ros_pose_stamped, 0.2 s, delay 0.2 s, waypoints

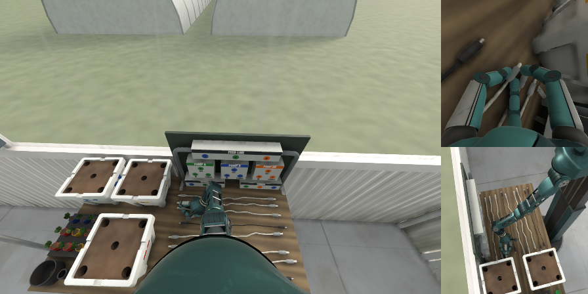R 453 164 779, 22 77 -60, 91 5 40, 16, tips 0 -14 154, 18 11 153, -12 7 152. Base. Camera 105 -9 1652, 67 -7 -74, -10 -100 0
pose: {position: {x: 0.4534, y: 0.1638, z: 0.7795}, orientation: {x: -0.547, y: -0.706, z: -0.417, w: 0.169}}
gripper: {position: 0.0161}
thumb: {thumb_x: 0.0000, thumb_y: -0.0138, thumb_z: 0.1537}
index: {index_x: 0.0185, index_y: 0.0107, index_z: 0.1525}
middle: {middle_x: -0.0121, middle_y: 0.0070, middle_z: 0.1521}
base: {forward: 0.0000, left: 0.0000, turn_left: 0.000}

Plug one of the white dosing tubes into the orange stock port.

pose: {position: {x: 0.4551, y: 0.1640, z: 0.7819}, orientation: {x: -0.550, y: -0.706, z: -0.414, w: 0.167}}
gripper: {position: 0.0018}
thumb: {thumb_x: 0.0000, thumb_y: 0.0041, thumb_z: 0.1455}
index: {index_x: 0.0178, index_y: 0.0103, index_z: 0.1530}
middle: {middle_x: 0.0115, middle_y: -0.0066, middle_z: 0.1364}
base: {forward: -0.0002, left: 0.0000, turn_left: 0.000}
